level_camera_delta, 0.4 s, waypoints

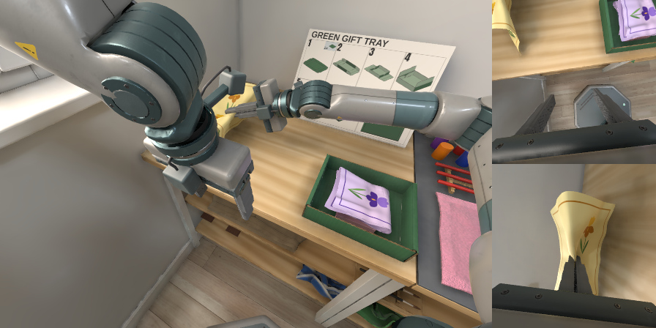R -47 340 560, -80 40 44, 33 92 -23, 2. L -42 315 221, 12 97 21, 88 0 -48, 90. Base. Head -10 45. Camera 446, 0 71 71, 100 0 0

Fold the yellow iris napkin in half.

R520520489499500499498 B500500500
